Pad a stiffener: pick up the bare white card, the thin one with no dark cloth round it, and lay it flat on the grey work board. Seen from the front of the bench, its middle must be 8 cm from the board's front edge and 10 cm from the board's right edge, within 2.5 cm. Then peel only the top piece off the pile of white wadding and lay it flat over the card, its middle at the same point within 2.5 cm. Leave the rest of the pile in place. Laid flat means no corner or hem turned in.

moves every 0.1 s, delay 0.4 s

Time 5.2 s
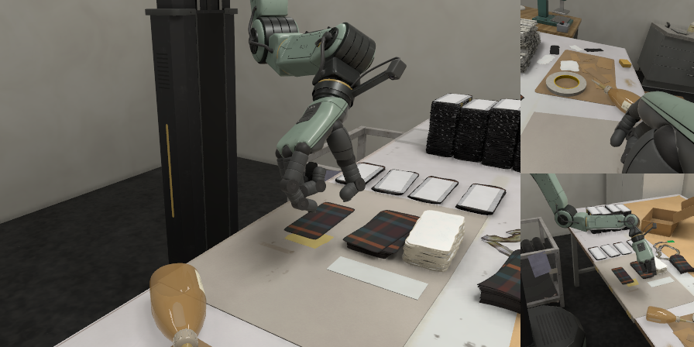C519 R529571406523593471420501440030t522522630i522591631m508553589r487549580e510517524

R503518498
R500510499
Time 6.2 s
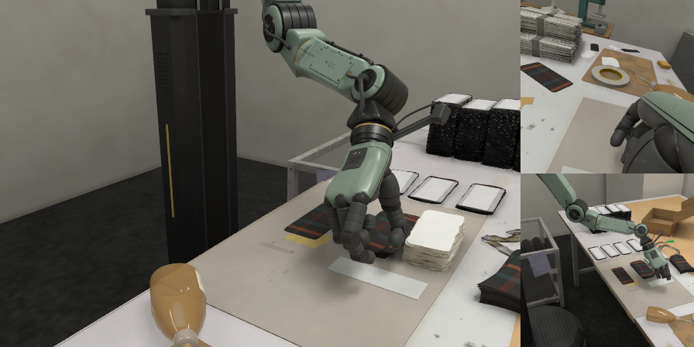C519 R543584399526593472428499431030t522522630i522591631m508553589r487549580e516511516

R501519505
R501514503
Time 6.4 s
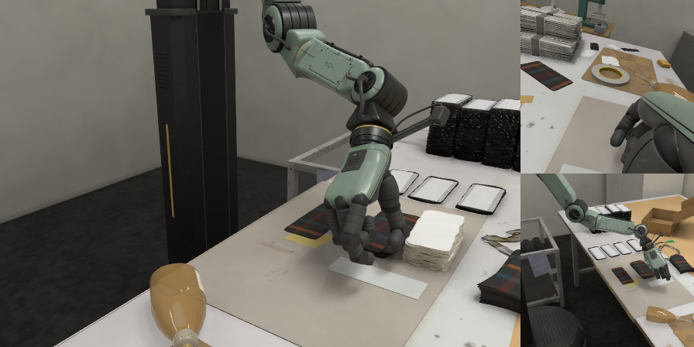C519 R543587400526593473428499431030t522522630i522591631m508553589r487549580e515512517

R501510502
R500507501
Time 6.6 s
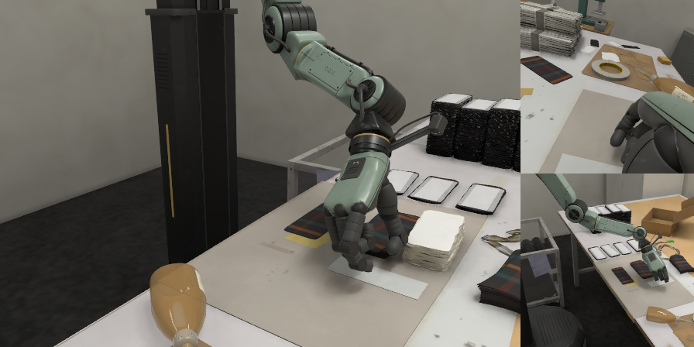C519 R543591402526593472428499430030t522522630i522591631m508553589r487549580e516512517

R500503500
hold
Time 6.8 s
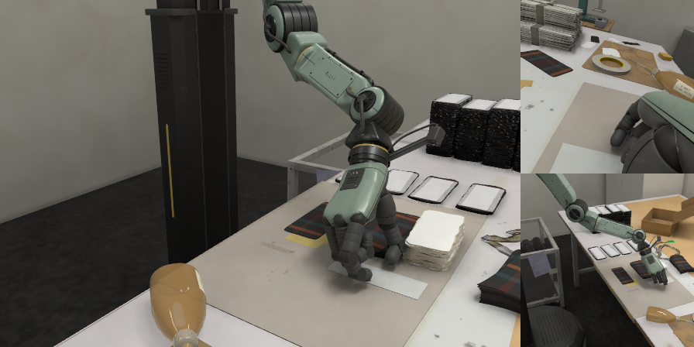C519 R543594403526593472428499431030t522522630i522591631m508553589r487549580e516511516

R499503500501500500500t500499500
hold
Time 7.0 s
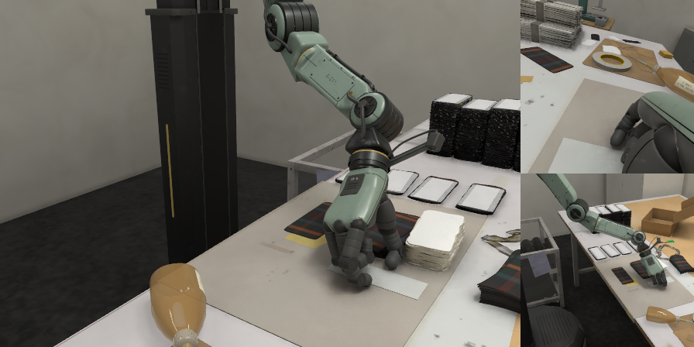C519 R543596403526593472428499430030t522523629i522590631m508553589r487549580e517511515

hold
Rt500501500i500499500
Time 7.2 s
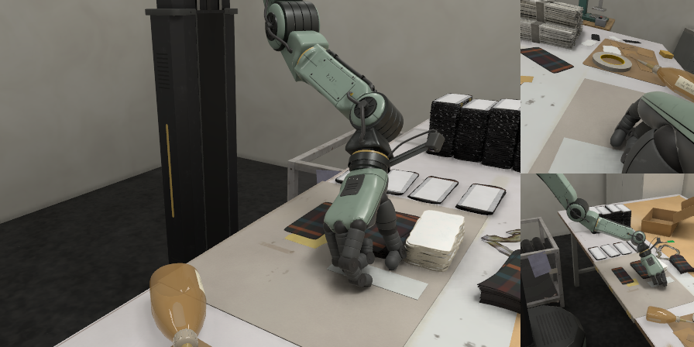C519 R543596403526593472428499430030t522523629i522590631m508553589r487549580e517511515

Rt500505500i500496500
Ri500495500
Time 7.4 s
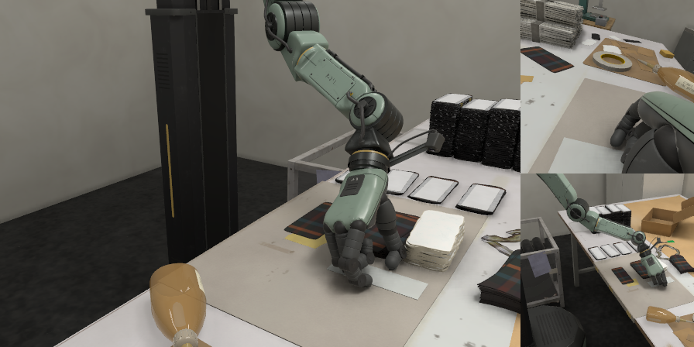C519 R543596403526593473428500430030t522522629i522590631m508553589r487549580e517511515

Ri501495500
Rt499500500i500499500
Rt500503499i500497499m500500499r500500498
R500502501m500500496r500500496
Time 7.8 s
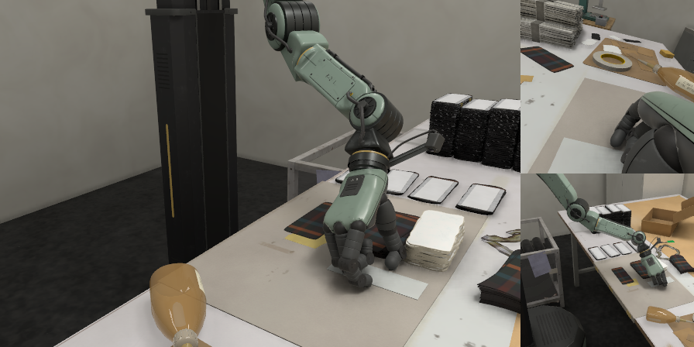C519 R543596403526593473428499430027t522524629i522588630m508553589r487549580e517511515

R500499501
R500495501m500500496r500500496
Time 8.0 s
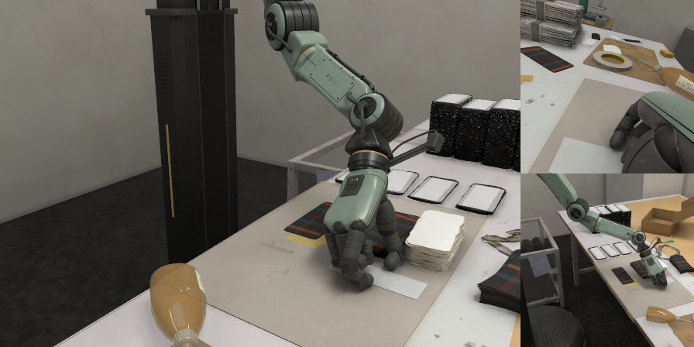C519 R543596403526593473428500430026t522525629i522587630m508553589r487549580e517511515

R498489500i501496499m500500496r500500497
R495486500m500500496r500500497
R486484502t500503499m500500497r500501497
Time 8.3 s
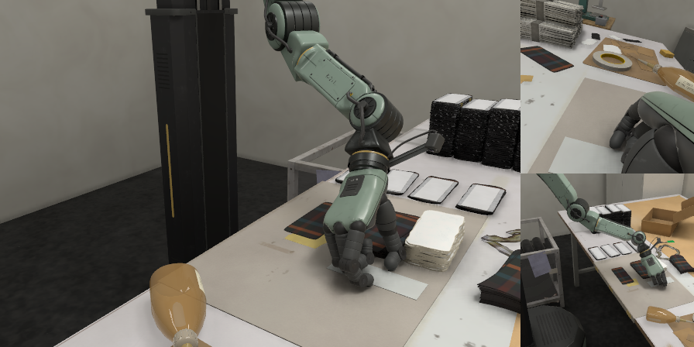C519 R543596403526593473428500430025t522525629i522587630m508553587r487549577e517511515

R476484503
R463490505
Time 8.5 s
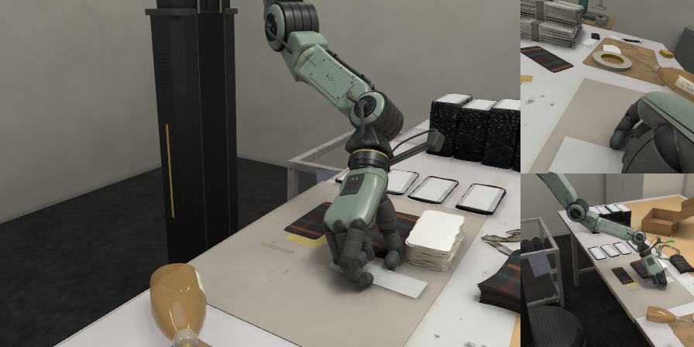C519 R543594403526593473428500430025t522525629i522587630m508553585r487549575e516512517

R452496505
R447499506
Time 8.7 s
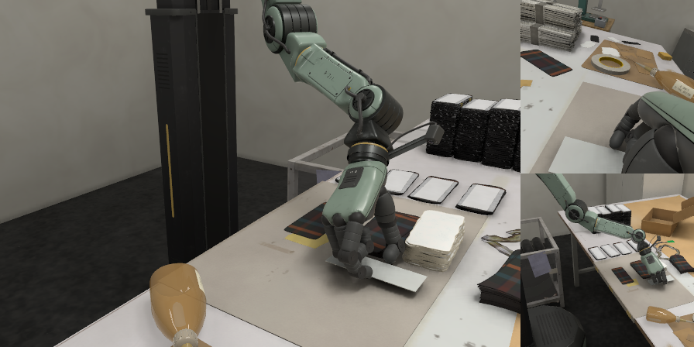C519 R542591403526593473428500430025t522525629i523587631m508553582r487549573e514514519

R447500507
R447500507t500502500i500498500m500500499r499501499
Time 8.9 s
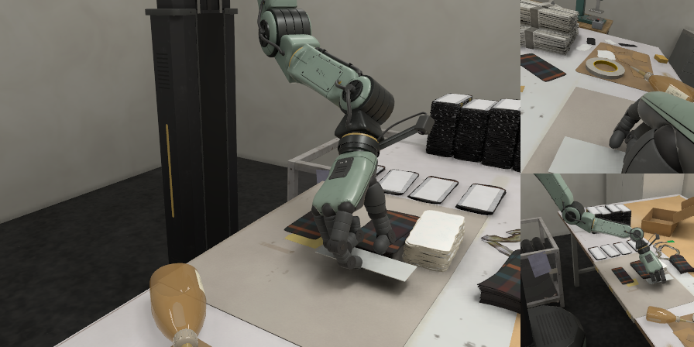C519 R535588404526593473428500430025t522525629i523587631m508553581r487550572e510516523

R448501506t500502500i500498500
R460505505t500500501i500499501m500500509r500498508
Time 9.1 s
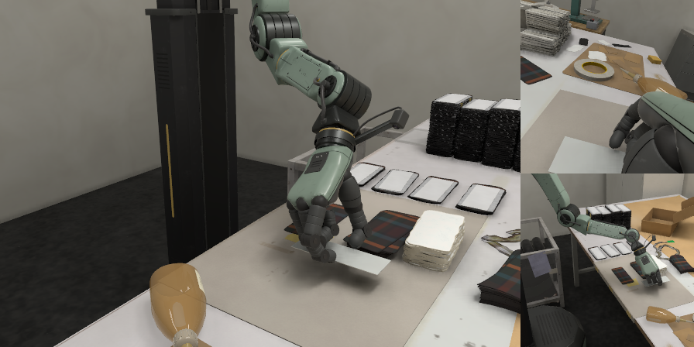C519 R524587405526593473428500430025t522526629i523587630m508553581r487550572e505519527

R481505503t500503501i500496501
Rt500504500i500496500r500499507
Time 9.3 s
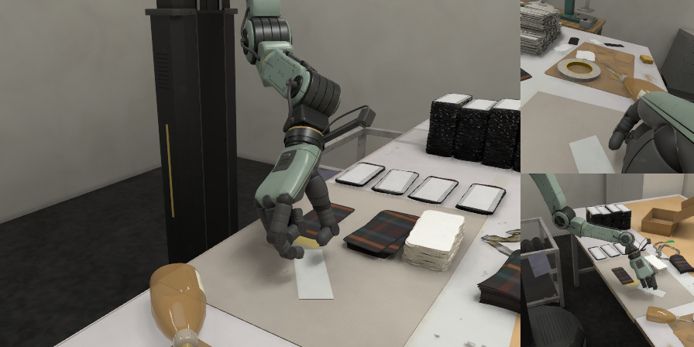C519 R512587407526593473428500430021t522528628i523583630m508553581r487550572e500520531

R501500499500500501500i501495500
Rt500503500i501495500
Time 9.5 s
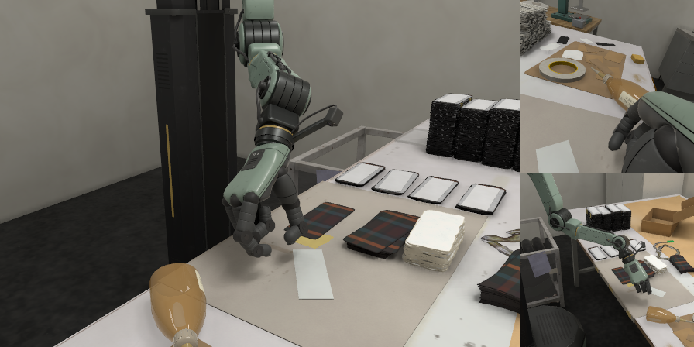C519 R501588408526593473428500430019t523529628i523582630m508553580r486550571e497521533

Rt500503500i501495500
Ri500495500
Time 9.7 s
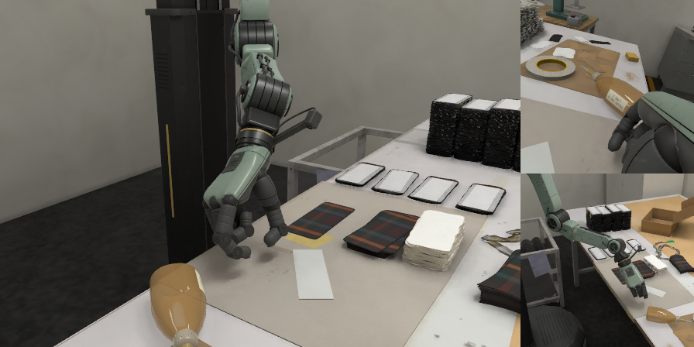C519 R498588409526593473428500430017t523530629i523580631m508552589r487548578e497521533

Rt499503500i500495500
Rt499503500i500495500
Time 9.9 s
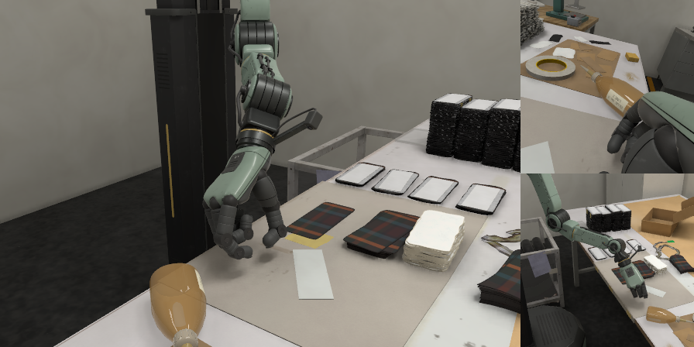C519 R498589409526593473428500430013t523533629i524578630m508553589r486548580e497521532

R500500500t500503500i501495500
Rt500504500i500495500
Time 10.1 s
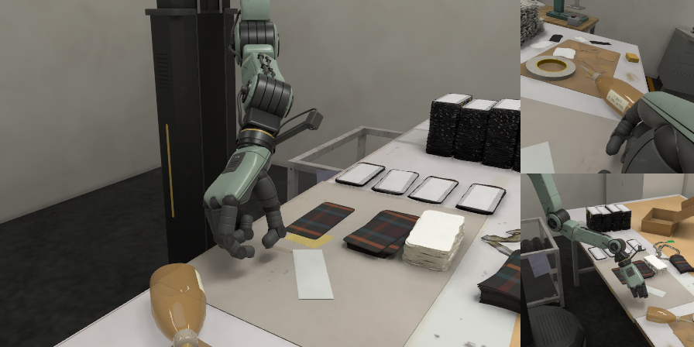C519 R498588409526593473428500430009t523535629i524574630m508553589r486548580e497521532

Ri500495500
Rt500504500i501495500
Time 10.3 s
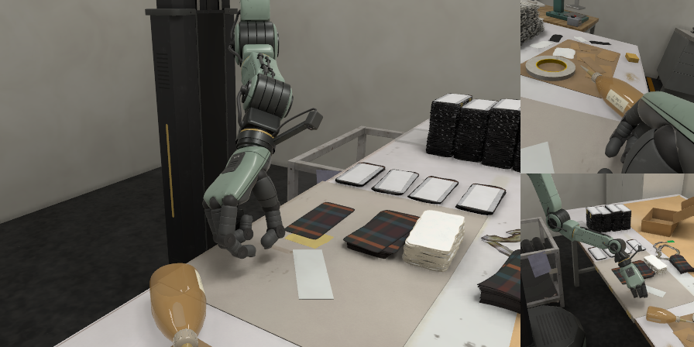C519 R498589409526593473428500430006t522536629i524571631m508553589r486548580e497521532

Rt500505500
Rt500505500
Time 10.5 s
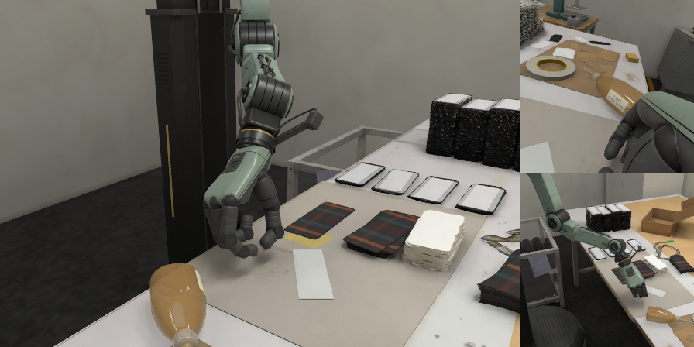C519 R498589408526593473428500430003t522538629i525568631m508553589r486548580e497521532

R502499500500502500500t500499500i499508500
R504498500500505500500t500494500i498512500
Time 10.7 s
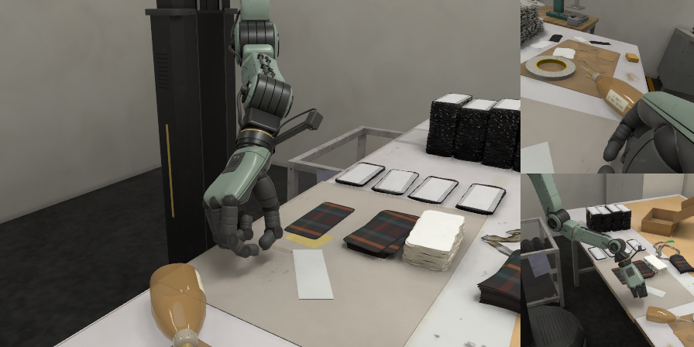C519 R498589408526593473428500430000t522540629i525565631m508553589r486548580e497521532

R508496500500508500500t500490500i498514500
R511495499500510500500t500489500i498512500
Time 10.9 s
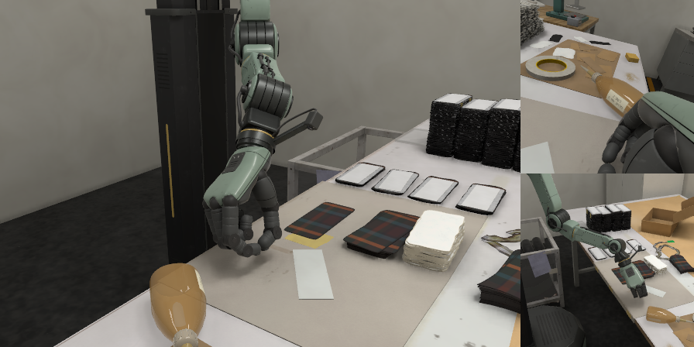C519 R498589408526593473428500430000t522543629i525563631m508553589r486548580e497521532

R513494499500513500500t500489500i498511500
R514494499500515500500t500489500i499511500
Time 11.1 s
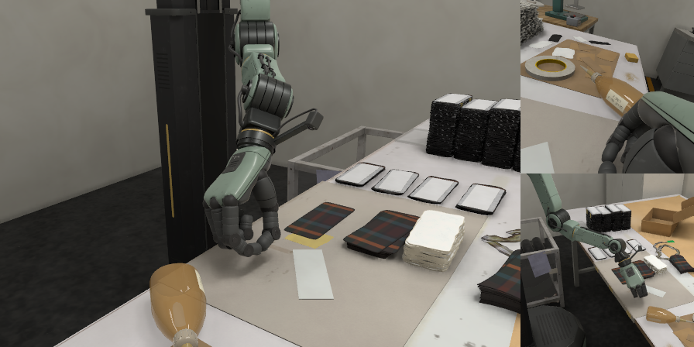C519 R499588408525593473427500432000t522543629i525567631m508553590r486548580e498521532

R515493498500515500500t500491500i499509500
R515493498501516500500
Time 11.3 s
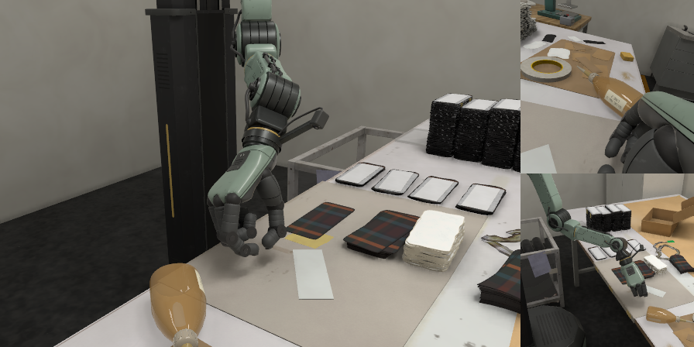C519 R501587408523593471422500437008t522537629i524576631m508553590r486548580e499521531

R516492498501516500500
R516492498500516500500
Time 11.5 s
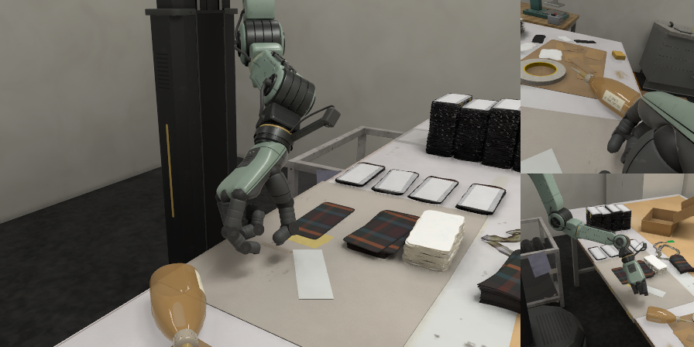C519 R503586408520593468416500446019t522530629i523583631m508553590r486548580e502520529

R516493498500516500500
R516493498501516500500
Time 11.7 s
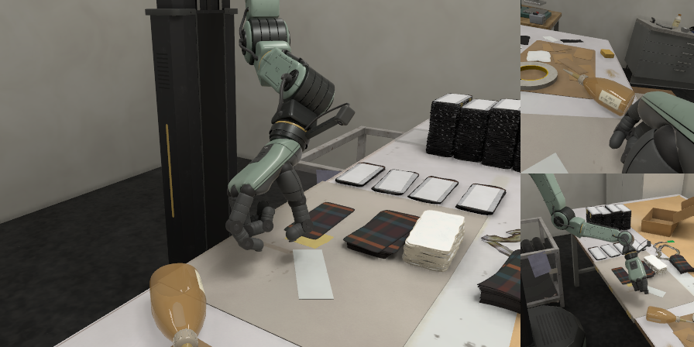C519 R506584407516593466410500456028t522524629i522589631m508553590r486548580e505518526

R514493498501515501500
R512493498501512501500
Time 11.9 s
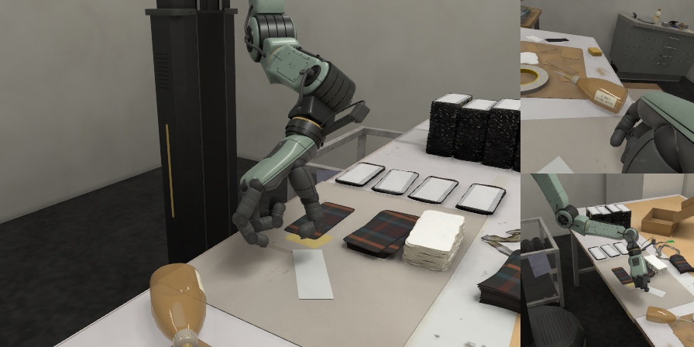C519 R510583407512593464405500468030t522523629i522591631m508553590r486548580e508516522

R510495499501510500500
R507496500500507499500
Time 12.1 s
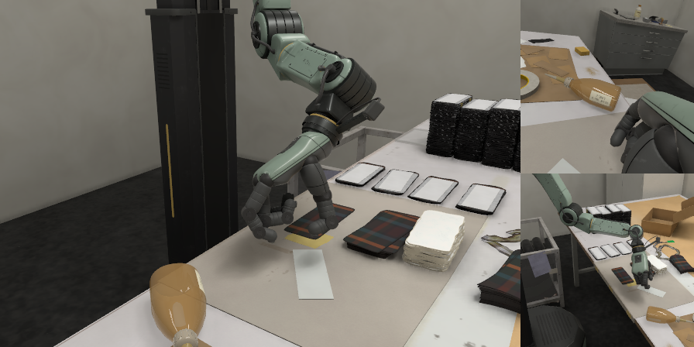C519 R513581406507592463402500480030t522523629i522591631m508553590r486548580e512512516

R504497500500504500500
R502499500501502500500
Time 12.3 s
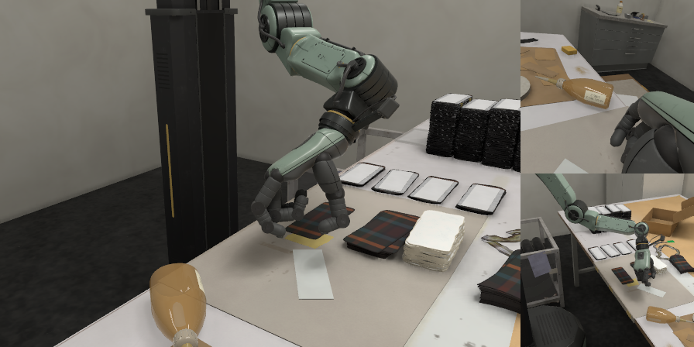C519 R516580406502593462400499491030t522523629i522591631m508553590r486548580e516509512

hold
hold
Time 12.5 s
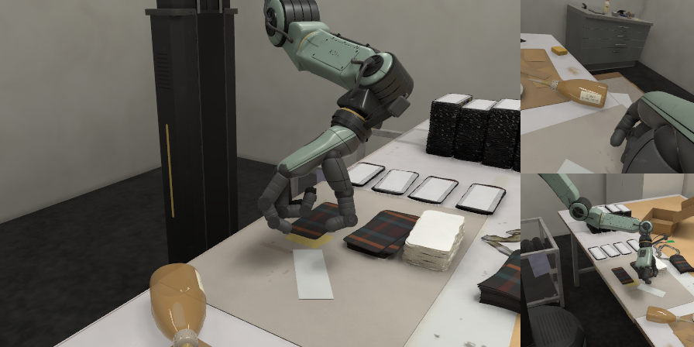C519 R518578406500593462400499498030t522523629i522591631m508553590r486548580e518507509

hold
R500503500
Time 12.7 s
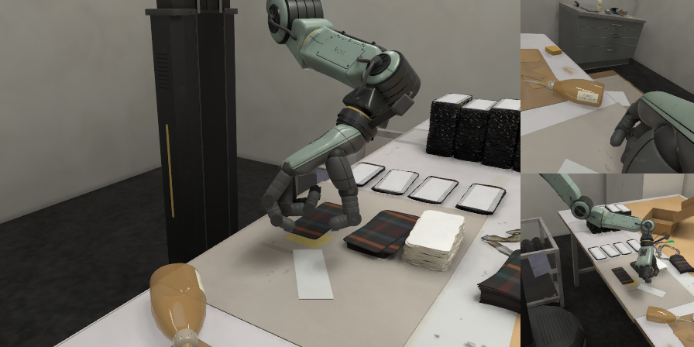C519 R518578406499593462400499501030t522523629i522591631m508553590r486548580e519506508

R500509500e500509500
R500516500e500519501
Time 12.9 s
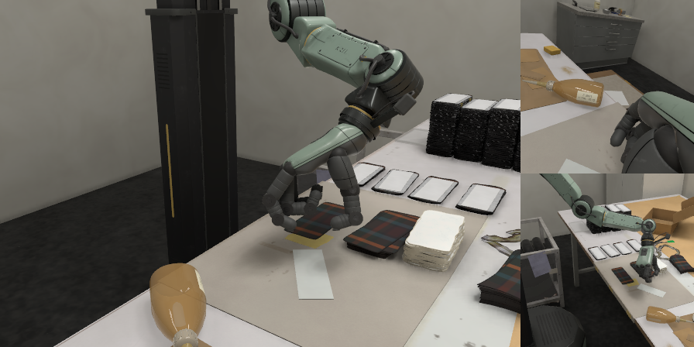C519 R518578406499593463400500501030t522523629i522591631m508553590r486548580e519505508

R500521500e500523501
R500521499e500522500
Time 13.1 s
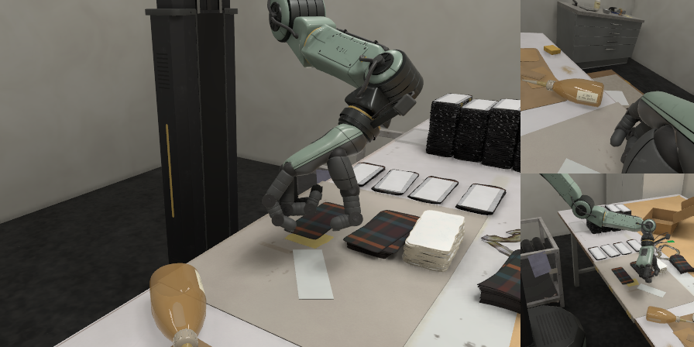C519 R518578406499593463400500501030t522523629i522591631m508553590r486548580e519505508

R500517500e500519501
R500508500e500510501
